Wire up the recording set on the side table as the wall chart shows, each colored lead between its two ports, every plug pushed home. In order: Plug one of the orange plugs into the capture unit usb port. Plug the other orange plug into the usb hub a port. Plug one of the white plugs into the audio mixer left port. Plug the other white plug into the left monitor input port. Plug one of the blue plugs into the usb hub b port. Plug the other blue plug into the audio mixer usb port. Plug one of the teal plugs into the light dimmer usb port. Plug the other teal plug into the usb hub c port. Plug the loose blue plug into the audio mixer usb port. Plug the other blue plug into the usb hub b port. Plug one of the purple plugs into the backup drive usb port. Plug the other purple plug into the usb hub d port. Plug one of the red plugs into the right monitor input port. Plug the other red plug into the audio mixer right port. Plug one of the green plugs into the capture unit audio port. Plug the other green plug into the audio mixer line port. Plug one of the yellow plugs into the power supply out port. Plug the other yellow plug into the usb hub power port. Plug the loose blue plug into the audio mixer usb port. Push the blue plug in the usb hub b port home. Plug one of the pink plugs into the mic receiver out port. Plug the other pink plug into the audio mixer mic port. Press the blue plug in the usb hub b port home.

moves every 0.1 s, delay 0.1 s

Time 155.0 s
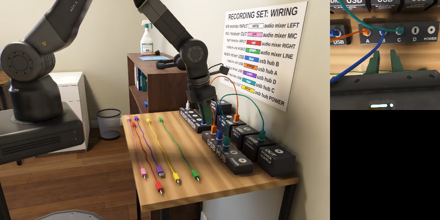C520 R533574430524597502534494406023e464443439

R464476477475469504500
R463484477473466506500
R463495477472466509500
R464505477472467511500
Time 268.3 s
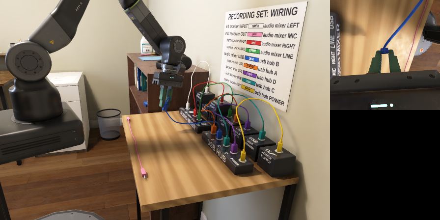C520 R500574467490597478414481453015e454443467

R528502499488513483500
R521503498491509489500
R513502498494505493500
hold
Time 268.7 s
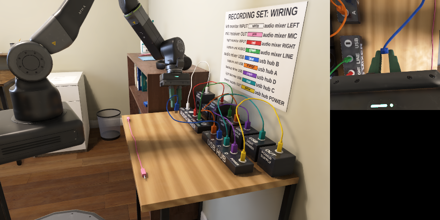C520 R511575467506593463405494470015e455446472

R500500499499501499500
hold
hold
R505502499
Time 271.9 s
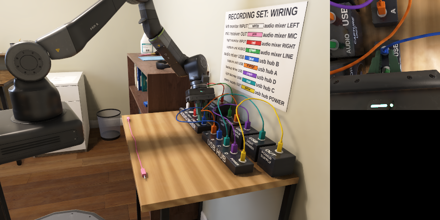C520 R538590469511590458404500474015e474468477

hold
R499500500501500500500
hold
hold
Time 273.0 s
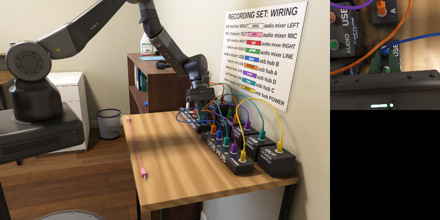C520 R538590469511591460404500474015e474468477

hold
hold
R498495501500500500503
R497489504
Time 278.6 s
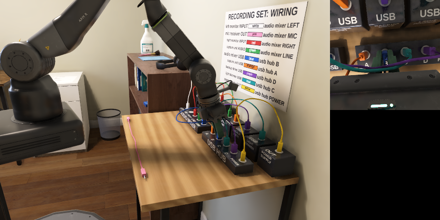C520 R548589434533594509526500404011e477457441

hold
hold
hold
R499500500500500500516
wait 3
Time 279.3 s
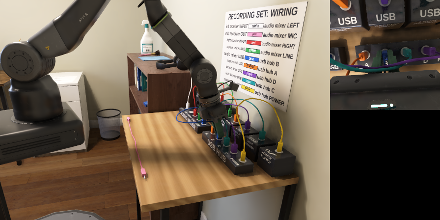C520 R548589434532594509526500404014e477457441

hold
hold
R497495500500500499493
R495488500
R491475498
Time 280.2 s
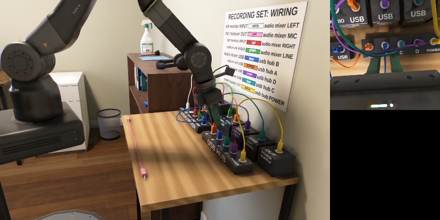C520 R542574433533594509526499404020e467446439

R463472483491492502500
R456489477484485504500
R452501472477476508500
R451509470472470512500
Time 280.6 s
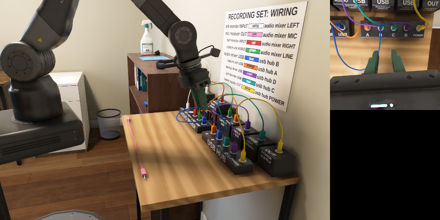C520 R527562426530595500538488408027e452435437

R450512470471468515500
R451514470471468516500
R453515469470469517500
R460516471470471516500
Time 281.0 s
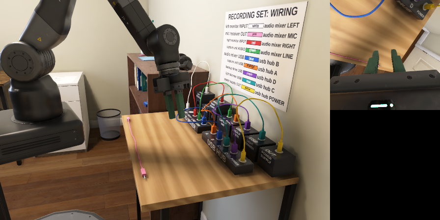C520 R507567413517594471578469445027e450433438

R468517475470474514500
R474518478470476512500
R478520479469477511500
R481521480469479511500
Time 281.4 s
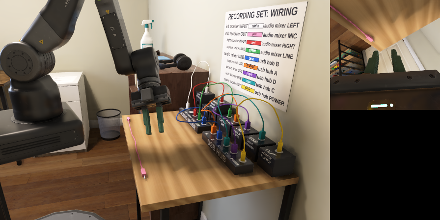C520 R492574402515577438597475493027e461441438

R484519483472483511500
R488517488477488509500
R493515493486494506500
R496512497493497504500
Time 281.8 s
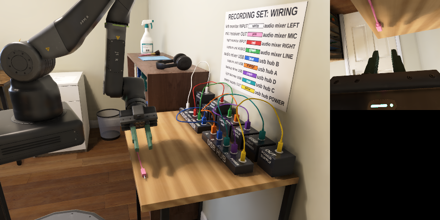C520 R485582394523551417597495524027e482463439

R498506499497499502500
hold
hold
R499504499500500500493
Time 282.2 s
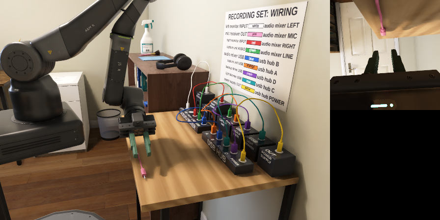C520 R485586393524546414596500527027e486470441

R499510498
R500518496
R501522494
R501520494500501500500
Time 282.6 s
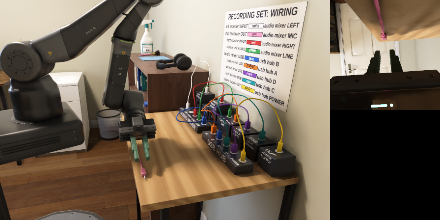C520 R484589393524546414596500527020e489475439

R500514497
R499507499
hold
R499499500
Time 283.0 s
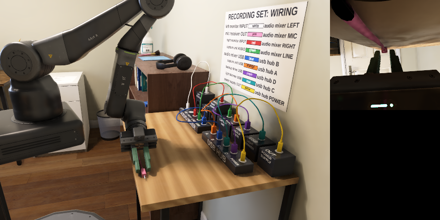C520 R485597391523546414597500526020e493482437

R499499500500500500480
hold
hold
hold
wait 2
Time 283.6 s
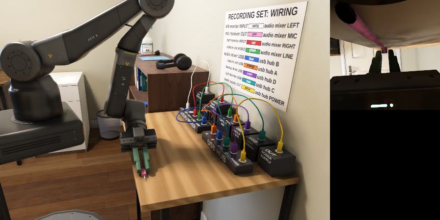C520 R485597391523546414597500526011e493482437

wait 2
R499492502501500499500
R500484505502500498500
R501471511505501496500
R504461518508503494500
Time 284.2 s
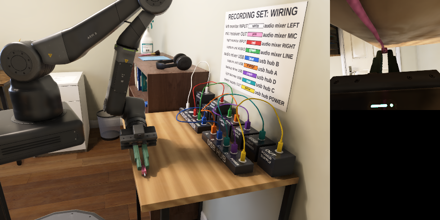C520 R485594392524547415597499526011e491478437

R509458531514505491500
R514460543519506488500
R517464550522508487500
R518467552523510487500
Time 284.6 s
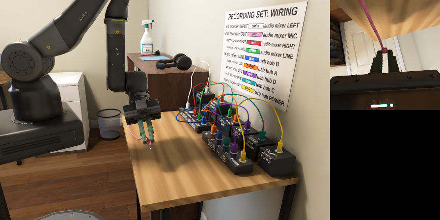C520 R488579401525557422597485520011e472452446

R520468553524511488500
R521469554524511488500
R523471554524512489500
R525474553524513490500
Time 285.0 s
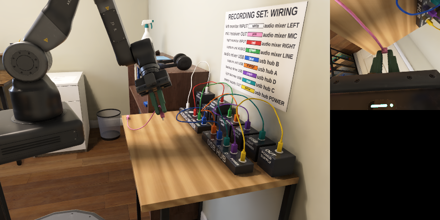C520 R498564427528578443592462493011e448434453

R528478553525514491500
R531481553525514492500
R534484552525514494500
R536487551525515495500
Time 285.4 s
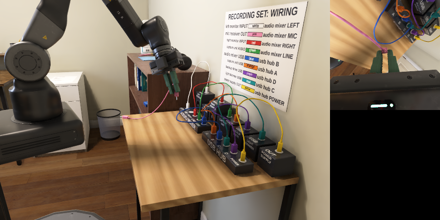C520 R510554450531590468582458461011e438429455

R538490550525515496500
R539492550525515497500
R538494549524514497500
R535495549521512498500
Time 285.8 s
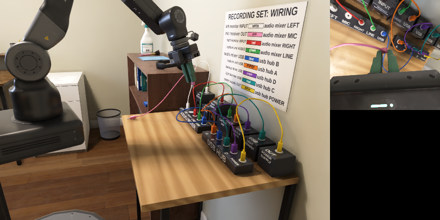C520 R527549471532595495567474431011e442432458

R532497548518509498500
R529499547515508498500
R525500544512506497500
R521501540510505497500
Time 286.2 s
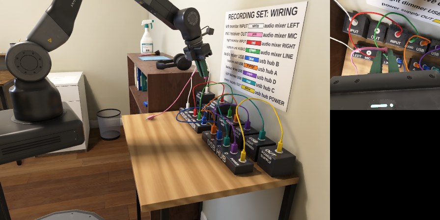C520 R542548492536592515555492417011e449438463

R515502529507503498500
R509501518504502499500
R503500508
hold
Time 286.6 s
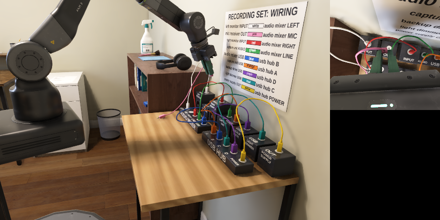C520 R549549506539589523550500414011e454443468

hold
hold
hold
hold
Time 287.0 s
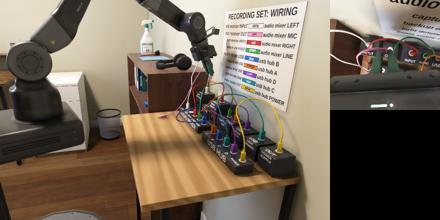C520 R549549506540589523550500414011e454443469

hold
hold
hold
R500502500500503500500
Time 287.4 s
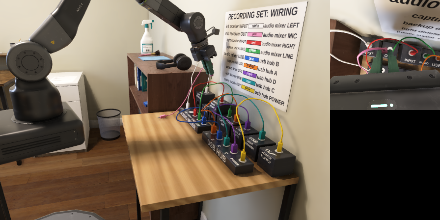C520 R549549506540589523550500414011e454443469

R500506501500507500500
R500512503500512500500
R500518503500518501500
R501526504500523500500
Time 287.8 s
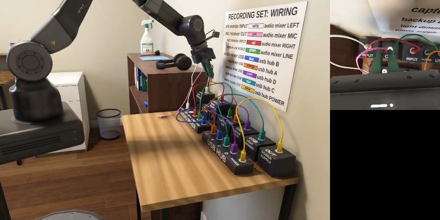C520 R549553507542589518538500408011e455445471

R502531503500525499500
R503532500500522499500
R505531496500516499500
R505528492500509499500
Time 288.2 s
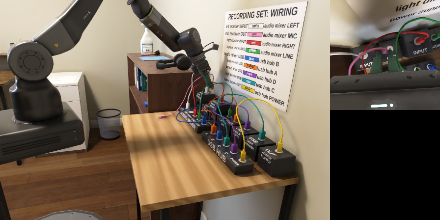C520 R551566508545589503506500400011e459453478

R503525491501504499500
R501520493
R501515496
R500508498
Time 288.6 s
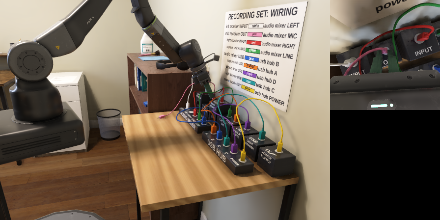C520 R552576505546589501500501400011e465459480

R499502499
hold
hold
hold
R499501500
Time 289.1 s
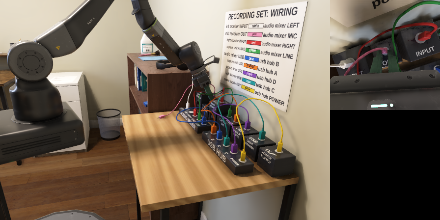C520 R553578505546589501501500400011e466460481

R499502500
R499504499
R499505499
R499505499
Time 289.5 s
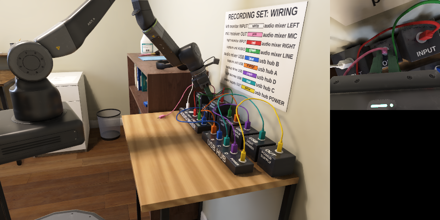C520 R552579505546589501501500400011e466461481

R499505500
R499506500
R499507500
R499507500
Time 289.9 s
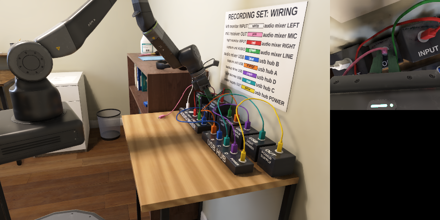C520 R552581505546589501501500400011e467462481

R500509499
R500510499
R500510500
R499511500
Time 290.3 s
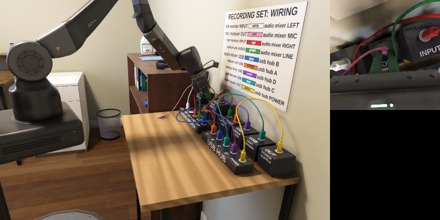C520 R552582505547588501501500400011e468463482

R500500500500500500500
R500500500500500501500
hold
hold
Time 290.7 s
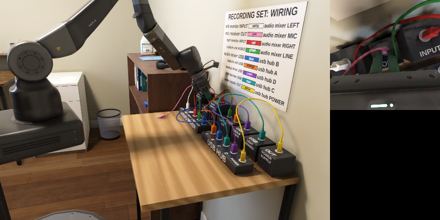C520 R553582505546589500500500400011e467463482

hold
hold
R499499500
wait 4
R499499500500500500514
R499499500500500500511
hold
hold
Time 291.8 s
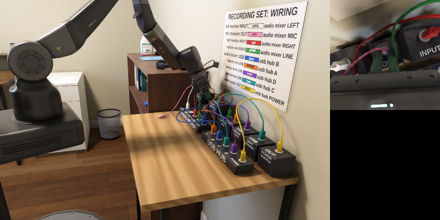C520 R552582505546589500500500400011e467463482

hold
hold
R498496499
R494490499
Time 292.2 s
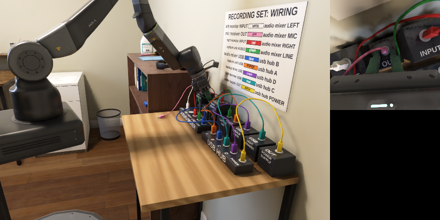C520 R552582505546589500500500400022e467463482

R487477499
R480463499
R472453498499498503500
R464449496498495507500
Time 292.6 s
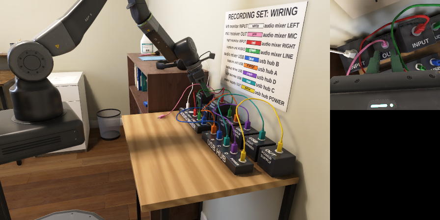C520 R546571504546589501501500400022e461455480

R456458493497491512500
R449475490496485518500
R443496489497479524500
R440512489499475528500
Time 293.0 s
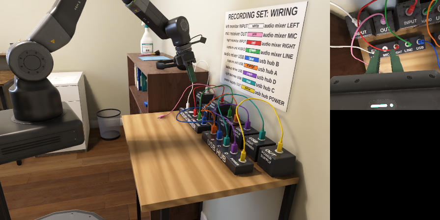C520 R527556501528596503518498402022e448441473

R443527492501474529500
R451539498503476528500
R465547504504481524500
R481548508503487519500
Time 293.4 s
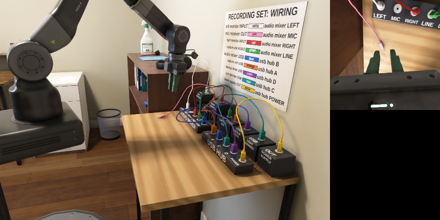C520 R505569499487599508550513414022e450442472

R492542508502493513500
R497529505502496508500
R498516501
hold
